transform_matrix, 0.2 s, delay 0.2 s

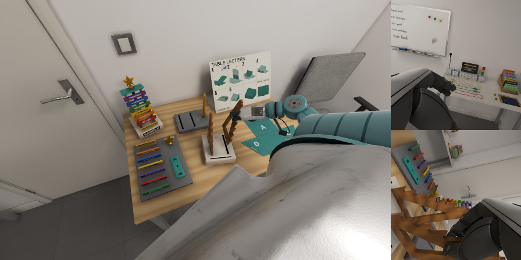R 313 -489 998, 60 -14 -78, 52 81 26, 3, tips 15 37 124, 21 55 125, 4 56 125. L 381 484 1345, 75 14 -64, 15 -99 -4, 96, tips 15 12 123, 21 -106 124, 4 -106 125. Base. Head -42 51. Camera 90 -51 1479, 47 -42 -77, -67 -75 0
right matrix: -0.601 0.523 0.605 0.313 0.568 0.812 -0.137 -0.489 -0.562 0.261 -0.785 0.998; gripper: 0.003; thumb: 0.015 0.037 0.124; index: 0.021 0.055 0.125; middle: 0.004 0.056 0.125
left matrix: 0.642 0.153 0.752 0.381 0.068 -0.987 0.143 0.484 0.764 -0.041 -0.644 1.345; gripper: 0.096; thumb: 0.015 0.012 0.123; index: 0.021 -0.106 0.124; middle: 0.004 -0.106 0.125
base: 0.000 0.000 0.000
head: -0.729 0.887

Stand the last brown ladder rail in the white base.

right matrix: -0.583 0.523 0.621 0.288 0.594 0.796 -0.113 -0.476 -0.554 0.303 -0.776 0.976; gripper: 0.000; thumb: 0.016 0.047 0.121; index: 0.020 0.047 0.123; middle: 0.004 0.052 0.123
left matrix: 0.642 0.153 0.751 0.381 0.068 -0.987 0.144 0.484 0.764 -0.041 -0.644 1.344
